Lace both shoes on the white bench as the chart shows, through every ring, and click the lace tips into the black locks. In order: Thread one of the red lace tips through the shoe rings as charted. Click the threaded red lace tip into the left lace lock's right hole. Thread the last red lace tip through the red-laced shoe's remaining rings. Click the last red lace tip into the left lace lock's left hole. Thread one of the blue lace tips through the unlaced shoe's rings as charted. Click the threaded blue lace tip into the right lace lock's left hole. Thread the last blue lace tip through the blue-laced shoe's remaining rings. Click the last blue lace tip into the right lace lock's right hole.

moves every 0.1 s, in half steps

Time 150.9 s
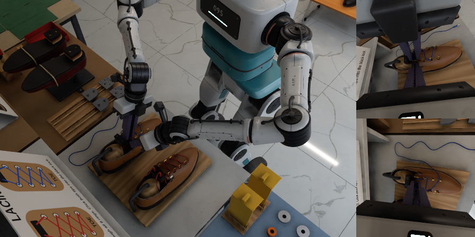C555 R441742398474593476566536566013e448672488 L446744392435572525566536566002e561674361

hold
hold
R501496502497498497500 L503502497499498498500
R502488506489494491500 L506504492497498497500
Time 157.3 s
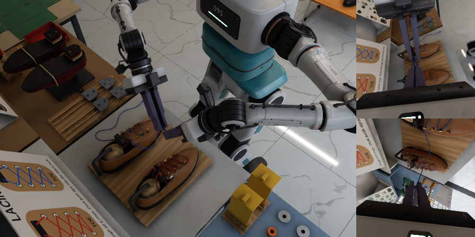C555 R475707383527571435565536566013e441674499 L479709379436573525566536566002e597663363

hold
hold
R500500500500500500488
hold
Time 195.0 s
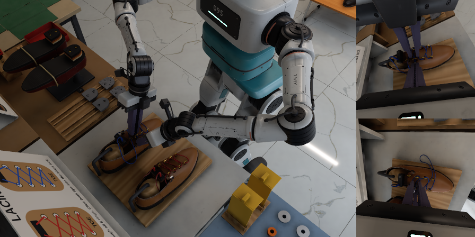C555 R446742403478593471566536566013e443673495 L451747395437574523566536566002e562672361

R508488501481488482500 L517502486485492486500
R518490490480488477500 L520498483481490482500e480462507
R527492476479488476500 L520496480479488479500e474458509
R530498471478488477500 L520494483479488479500
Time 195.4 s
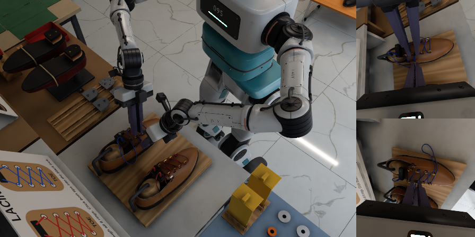C555 R450740401496590456565536567013e438677504 L455747392446584509566536566002e559665362

R528504471478488477500 L518490484479488479500
R517514474479488479500 L518486490479488476500
R507526478480490480500 L516484494479488476500
R501524486487494488500 L510488496483492483500
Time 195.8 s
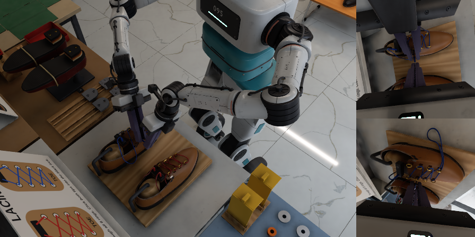C555 R454744395516580442566536567013e437687508 L459743389462592488566536566002e550658366

hold
L502500499499498498500
R500500500500500500500 L500500500
hold
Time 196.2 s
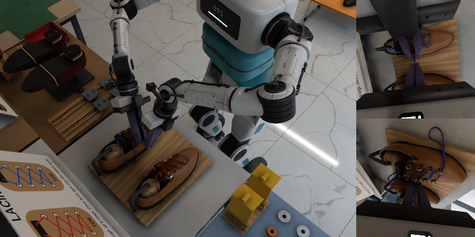C555 R454744394516579441565536567013e437689509 L460743389464592486566536566002e548656367

hold
hold
hold
R500500500500500500488
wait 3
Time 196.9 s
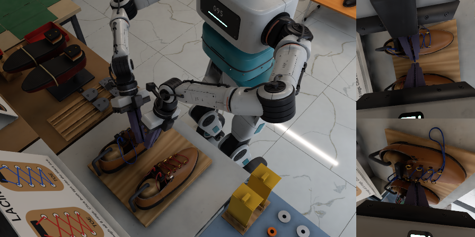C555 R454744394516579441565536567005e437689509 L460743389464592486566536566002e548656367

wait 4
L500500500500500500514
L500500500500500500513
hold
hold
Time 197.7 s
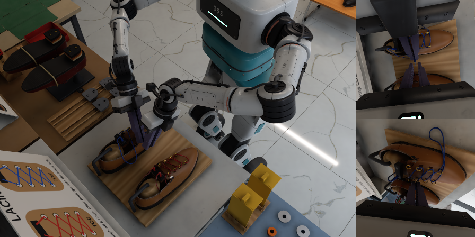C555 R454744394516579441565536567005e437689509 L460743389464592486566536566016e548656367

hold
hold
R500496503501500502500 L503496500
R501482510505504506500 L513482497497498497500
R499472517508506509500 L519470497496498495500
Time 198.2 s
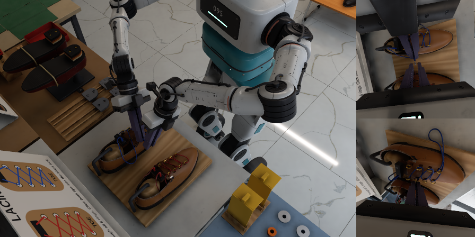C555 R454743395514580442566536566005e437687509 L461742389465592485566536567015e549655367

R493476519 L511474501496498495500
R483486517503500500500 L497484503496498495500
R473492518e493492517 L480492507
R466494519e491490521 L468494512499500498500
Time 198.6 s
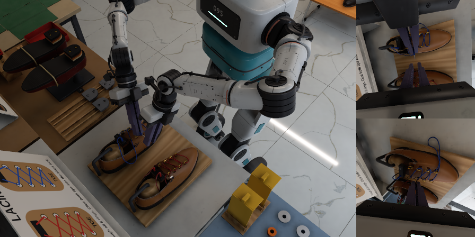C555 R450739399512582444566536567005e435684512 L460737389468593482566535566015e547653369

R460496521499500498500 L462494517
R455496521 L456496520499498498500e454494527
R453496522499498498500 L455496521
R453496522496498498500 L457496524497500500500
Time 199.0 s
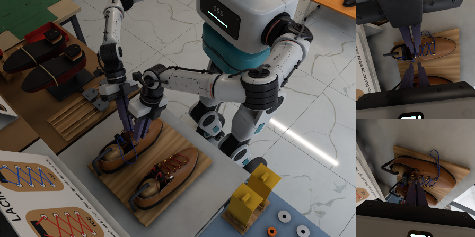C555 R442738403514581444565535567005e434684517 L451736393469593481566535567015e537652374

R455498521496500498500 L463498521496500498500
R459502517495498494500 L467498520493496495500
R464510513488494486500 L476500518485492486500
R471520509480490480500 L485500516479488479500
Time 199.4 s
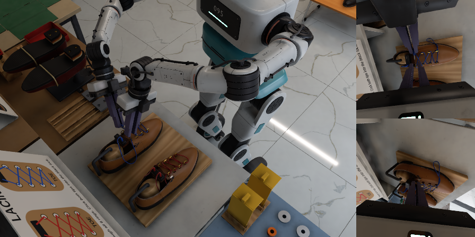C555 R434738407521577439565535567005e433689522 L444736398475593475566536566015e526652383

R476530505475488477500 L489500512476486476500
R479532503476490478500 L491502511479488479500
R487530498487494488500 L490508506487494488500
R496524493 L493510501
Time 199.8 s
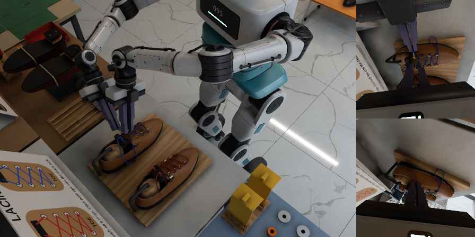C555 R430745407536562431565536567005e436700523 L442737401491591460566535566015e513654397

R499514493 L496508498
hold
hold
hold
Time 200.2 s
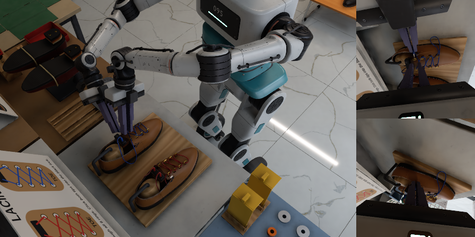C555 R430747406536563431565536567005e437701521 L441738400491591459566536566015e513655397

hold
hold
hold
hold
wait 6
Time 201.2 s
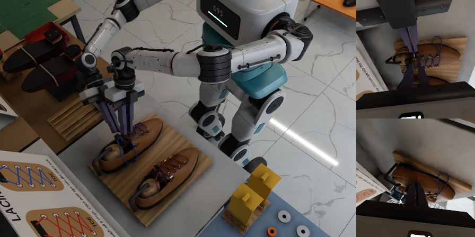C555 R430746406536563431565536567005e437701521 L441738400491591459566536566015e513655397

R506496498 L499504498
R510494494 L497508500
R511492491 L496510498
R513492491 L494510500
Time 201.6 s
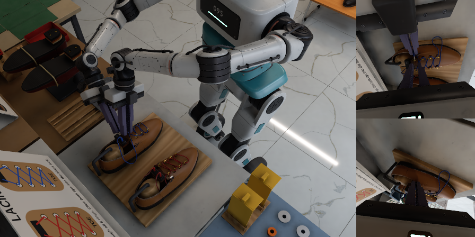C555 R432745405536563431565536567005e437700521 L441739400491591459566536566015e512656397

R512494492 L496510501
R510494494 L497508500e494498508
Le495498507
hold
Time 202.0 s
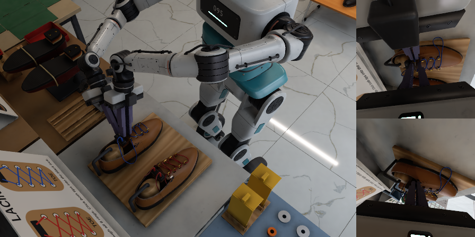C555 R434744404536563431565536567005e437700521 L440741400491591459566536566015e511656399

R502500499 L500500500
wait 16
L500500500499500498485
hold
hold
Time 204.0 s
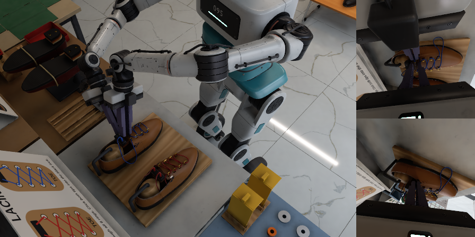C555 R434744404536563431565536567005e437700521 L440741400492591459566536566015e511656399

hold
hold
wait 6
R502500499500500500515
R502500499500500500508
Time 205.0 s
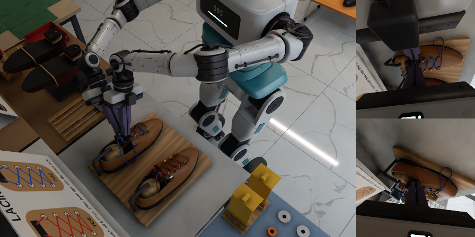C555 R434744404536563431565536567005e437700521 L440741400492591459566536566002e511656399

hold
hold
hold
hold
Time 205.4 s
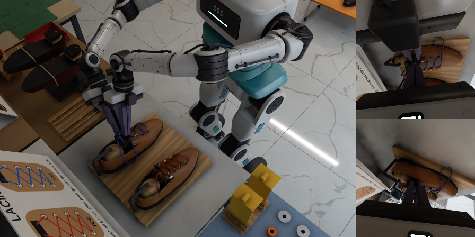C555 R434744404536563431565536567013e437700520 L440741400492591459566536566002e511656399

R497500500499500498500
R497494505497500497500 L506496495
R497486508495498497500 L515492490499498498500
R505480506495498497500 L518488487497498497500
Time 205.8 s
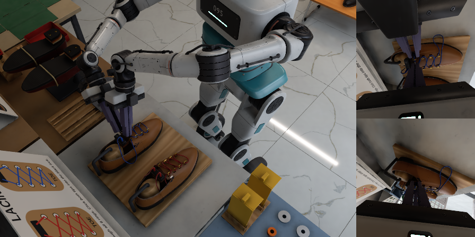C555 R434742405538560430565536566013e437700522 L442739398493591458566536566002e512655398

R513480499497498497500 L519488489
R519480491505502503500 L518488487504502505500
R527478485509506508500e489466496 L518490487511504509500
R525478486503502503500 L522488486504500502500
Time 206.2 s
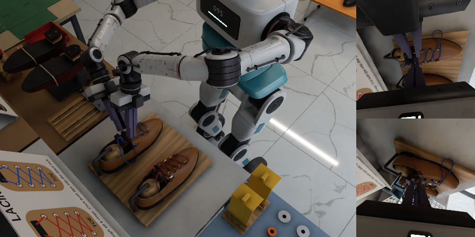C555 R438738403535563431566536566013e435697522 L446737396489591461566536566002e518652392

R519482491495496494500 L525486483492496491500
R513482497 L524486485492496491500
R510482499 L524486485496498495500
R511482501500500503500 L527486482
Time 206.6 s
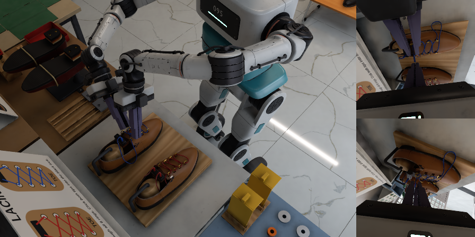C555 R442733402538561430565536567013e435696522 L452734392494590457566536566002e520650390

R510482502503502503500 L524488482
R505482503503502503500 L521488484
R505482503503502503500 L522486483e522482486
R508482503503502503500 L525486483
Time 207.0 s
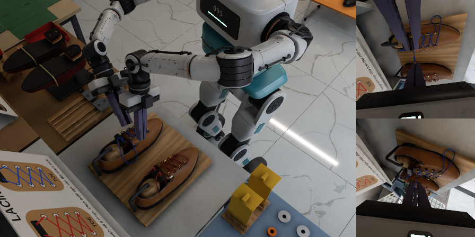C555 R443730403536563431566536566013e434693523 L456731389493590458566536566002e524647386

R510480502503502503500 L528484481
R511480501504500502500 L529484478
R510480502503500503500 L530484479
R511480501503500503500 L531484478
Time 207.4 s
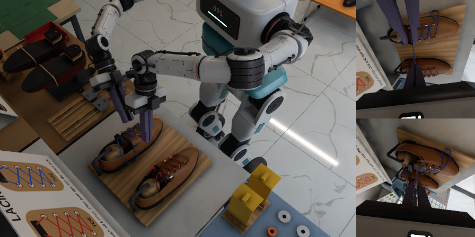C555 R445725403533565432565536566013e433690523 L462728385493590458566536566002e530645383

R511478501503502503500 L531482478
R513476499 L533482477
R511478501501502502500 L531482478
R511478501503502503500 L532482475e529484488
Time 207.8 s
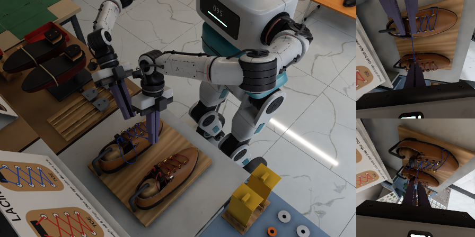C555 R447720403531567432566536566013e433686523 L467725381493591458566536566002e536643379

R514478501 L534482476
R514476501503500503500 L534482476
R511478501 L533482474
R511480501503500500500 L530484477
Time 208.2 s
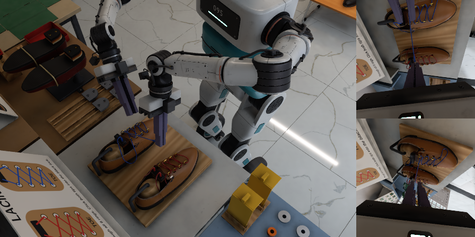C555 R450715404530568433566536566013e432682523 L474721377493591458566536566002e543640376

R511478501503502500500 L530484479
R513478499503502503500 L530484479
R513482499 L530484479
R510482499501500502500e499478498 L527486479
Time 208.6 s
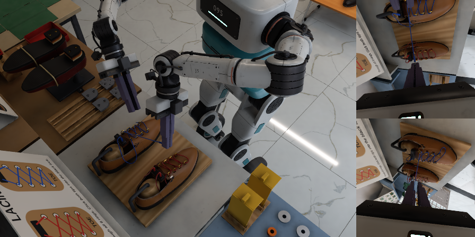C555 R452711404528570434566536566013e432679522 L479718373493590458566536566002e550639373

R508482501501500502500e500480497 L524488482e526492496
R508482501501500502500 L524488485
R510486499501500502500 L519486486
R507488499 L518490487
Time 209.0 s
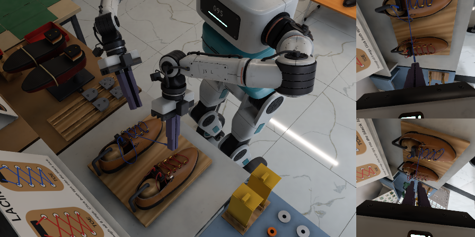C555 R454707404527571435565536567013e432676521 L483716370494590458566536566002e555638372

R506490500501502502500 L515492490
L508496493
R500498500
hold
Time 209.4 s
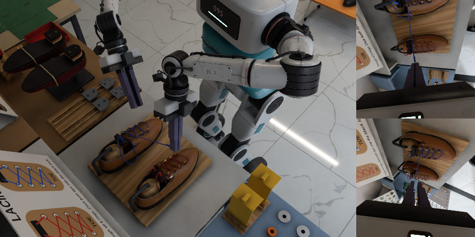C555 R455706404526571435566536566013e432675521 L485715369494590457566535566002e557638371

hold
hold
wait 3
L500500503501500502500
R503500497 L495498507505504506500
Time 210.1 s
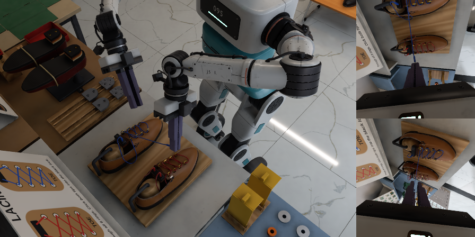C555 R455706404526571435566536566013e432674521 L485715370493591458566535567002e557638371

R506498495 L489496512510506512500
R509498492 L485494516516508518500
R510498494 L483494520520510520500
R510496494 L481496521523512520500
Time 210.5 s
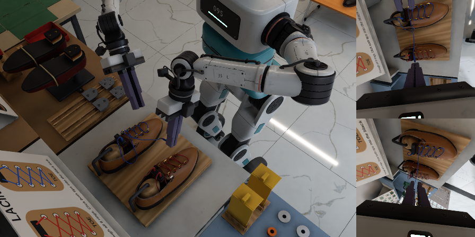C555 R457706402526571435566536566013e433674519 L481714374479593471565536567002e564641368

R511496491 L481494524522514523500
R511498491 L480490525524514524500
R511498491 L480490525524512524500e545524488
R511496491 L480492525522512523500
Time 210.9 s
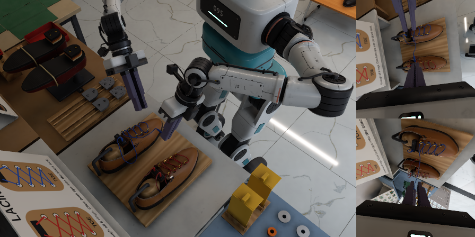C555 R459705400526571435566536566013e433673517 L477712379460591490566536566002e575647364

R512496490 L480490523522512523500
R514498488 L483490523522512523500
R512498490 L484490522520512520500
R513498491 L486490517517510517500
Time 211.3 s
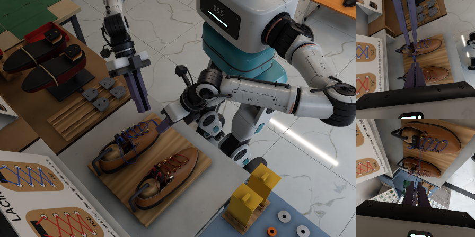C555 R462704398526571435566536566013e434673514 L473710384446584509566536566002e582654362

R512498490 L488492513513506515500
R512500487 L492496509509504511500
R512500487 L497498505505504506500
R512504487 L498498504503502503500
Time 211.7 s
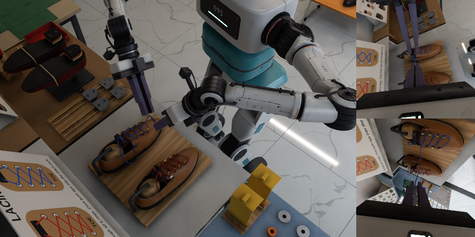C555 R465704395526571435566536566013e435672511 L471709386441579516566536566002e585658362

R511510482
R511514482 L500500500
R510516484
R505510490
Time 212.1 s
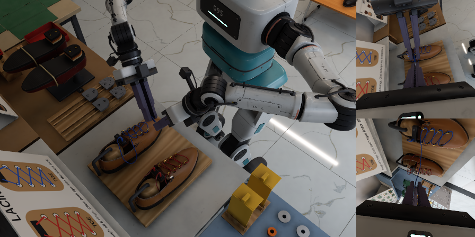C555 R467707391526571435566536566013e436673508 L471709386441579516565536566002e585658362

hold
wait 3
R497500500
hold
hold
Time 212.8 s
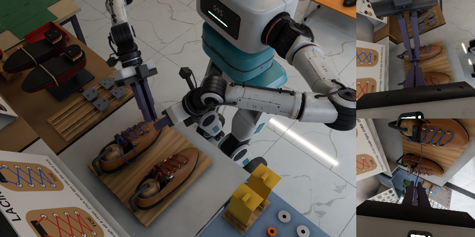C555 R467707391526571435566536566013e436674508 L471709386441579516565536566002e585658362

R500498500
hold
hold
R500500500500500500488
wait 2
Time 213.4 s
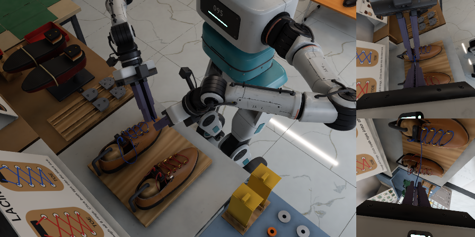C555 R467707391526571435566536566012e436674508 L471709386441579516566536566002e585658362

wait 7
L500500500500500500515
L500500500500500500513
hold
hold
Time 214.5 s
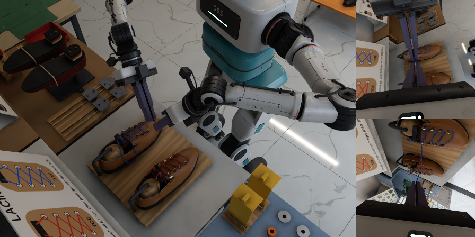C555 R467707391526571435566536566005e436674508 L471709386441579516566536566016e585658362

R497500503501498502500
R468498528503488513500 L509500492
R431494557507476526500e487480537 L520502480
R404492578509470535500e485474547 L521508482
